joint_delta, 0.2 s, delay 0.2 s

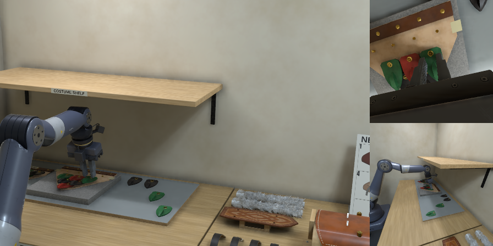R joints -4 37 54 -1 74 5, 648 41 66, 26 0 -96, 0 -100 0, 21. Torso joints 232. Base. Camera -804 -773 684, 92 30 -25, 31 -95 3

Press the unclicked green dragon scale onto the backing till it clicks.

R500498533496411503500 B500500500
